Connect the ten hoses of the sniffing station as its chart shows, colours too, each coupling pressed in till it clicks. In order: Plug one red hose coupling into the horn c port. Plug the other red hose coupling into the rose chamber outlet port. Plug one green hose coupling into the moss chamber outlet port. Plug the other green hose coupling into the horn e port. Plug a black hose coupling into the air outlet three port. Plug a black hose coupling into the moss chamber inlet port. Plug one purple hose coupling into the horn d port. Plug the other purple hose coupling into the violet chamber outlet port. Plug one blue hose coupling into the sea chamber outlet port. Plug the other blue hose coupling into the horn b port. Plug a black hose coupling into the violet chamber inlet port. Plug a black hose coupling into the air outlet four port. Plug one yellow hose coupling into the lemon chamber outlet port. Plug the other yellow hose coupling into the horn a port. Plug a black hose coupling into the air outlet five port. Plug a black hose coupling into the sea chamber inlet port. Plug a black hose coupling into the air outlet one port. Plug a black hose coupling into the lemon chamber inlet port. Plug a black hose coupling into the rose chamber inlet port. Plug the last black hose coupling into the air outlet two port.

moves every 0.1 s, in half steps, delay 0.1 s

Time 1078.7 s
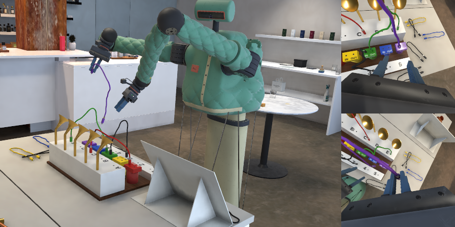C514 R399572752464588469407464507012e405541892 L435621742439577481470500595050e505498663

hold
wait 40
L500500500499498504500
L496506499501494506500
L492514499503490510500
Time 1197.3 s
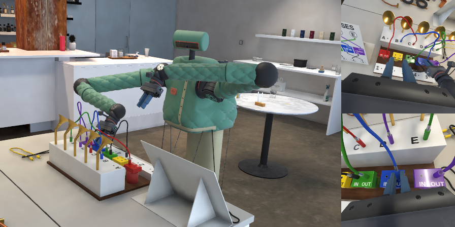C514 R412665722457570443420500560012e364613856 L470604693452577458433499574023e613550669

R505504507
R507504507
R509504505
hold
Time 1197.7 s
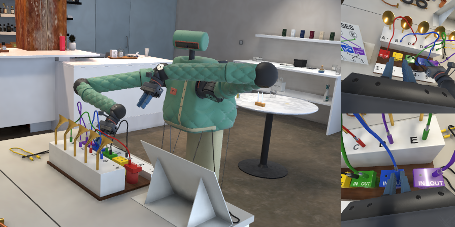C514 R413665722456570443421500561012e364613856 L470604693452577458433499574023e613550669

R510502501
R510502499
R508504499
R503504496
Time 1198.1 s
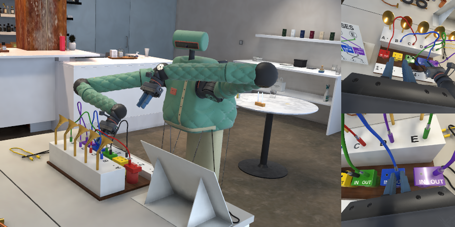C514 R414665722456570444421499561012e365613855 L470604693452577458433499574023e613550669

hold
R499502496
R497502495
hold
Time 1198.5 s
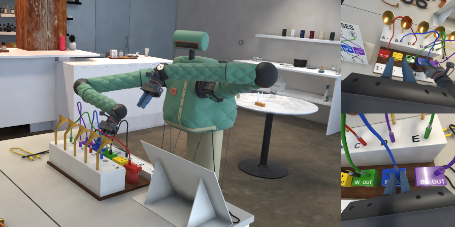C514 R414665722457571444421499561012e365613854 L470604693452577458433499574023e613550669

R494504499
R494504499
hold
R494502501
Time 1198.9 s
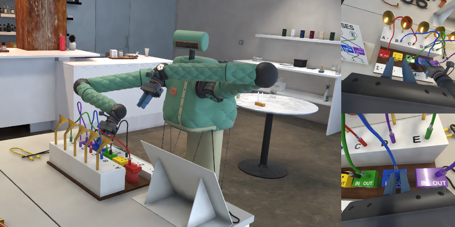C514 R414665721457571444420500560012e365613854 L471604693452577458433499574023e613550669

R492504503
R490504503
hold
R494504503
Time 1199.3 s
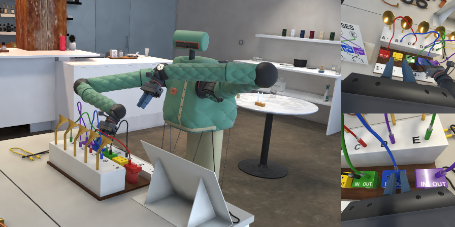C514 R413665721457571443420500560012e365613855 L470604693452577458433499574023e613550669

R493504505
R493504507
R495504507
R497504508
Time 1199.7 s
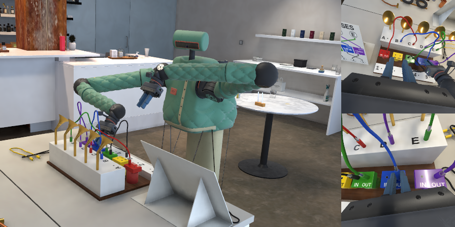C514 R412665721457570443420500560012e364613856 L470604693452577458433499574023e613550669

R499504508
R501504508
R501504510
R503504508
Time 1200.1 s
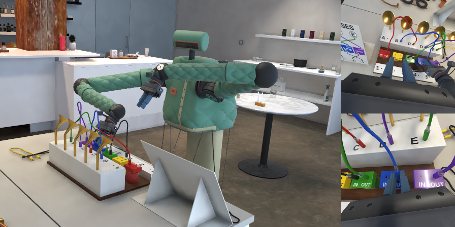C514 R412665722457570443420500561012e364613856 L470604693452577458433499574023e613550669

R505504509
hold
R505502507
R507504505
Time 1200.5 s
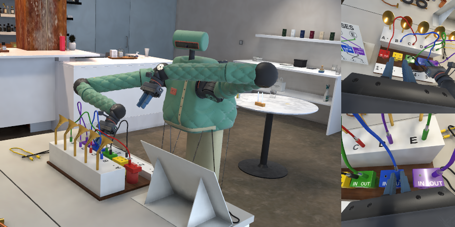C514 R412665722457570443421500561012e364613856 L470604693452577458433499574023e613550669

hold
R508502503
R508502503
R508504503
